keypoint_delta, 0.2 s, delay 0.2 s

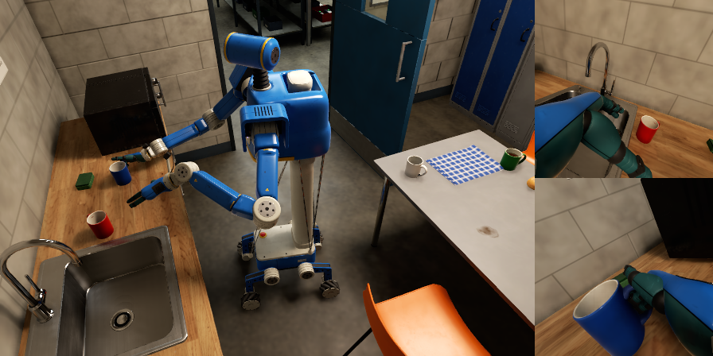R -800 1079 1344, -42 34 -84, -89 0 45, 0, tips 54 100 77, 23 49 62, 5 50 67. L -540 901 989, -66 59 46, 57 0 82, 96, tips 15 12 123, 21 -106 124, 4 -106 125. Base. Camera 2034, -4 65 76, 100 7 0

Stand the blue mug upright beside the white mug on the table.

R502497505495453489495453489t499500500i500500499m500500497 L501500500499499500499499500t500500500i500500500m500500500 B500500500
